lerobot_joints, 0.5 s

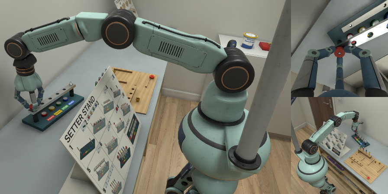R joints -5 67 42 -1 66 170, 690 58 99, 1 -1 -100, -96 -27 0, 25, tips 0 -20 147, 18 11 146, -17 11 146. Torso joints 317. Base. Camera 172 728 688, 10 -83 -56, -98 -18 10
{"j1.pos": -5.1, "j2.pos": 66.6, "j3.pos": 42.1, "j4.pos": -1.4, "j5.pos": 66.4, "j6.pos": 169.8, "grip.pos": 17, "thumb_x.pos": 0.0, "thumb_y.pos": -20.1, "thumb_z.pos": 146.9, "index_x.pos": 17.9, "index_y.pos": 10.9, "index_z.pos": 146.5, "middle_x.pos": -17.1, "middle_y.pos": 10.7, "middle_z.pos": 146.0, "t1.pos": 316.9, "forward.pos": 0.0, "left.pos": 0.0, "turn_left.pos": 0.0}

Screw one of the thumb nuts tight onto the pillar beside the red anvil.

{"j1.pos": -5.0, "j2.pos": 66.2, "j3.pos": 42.9, "j4.pos": -1.2, "j5.pos": 65.8, "j6.pos": 151.0, "grip.pos": 27, "thumb_x.pos": 0.0, "thumb_y.pos": -26.4, "thumb_z.pos": 146.9, "index_x.pos": 23.2, "index_y.pos": 13.6, "index_z.pos": 146.6, "middle_x.pos": -22.8, "middle_y.pos": 13.3, "middle_z.pos": 146.1, "t1.pos": 316.9, "forward.pos": 0.1, "left.pos": 0.0, "turn_left.pos": 0.0}
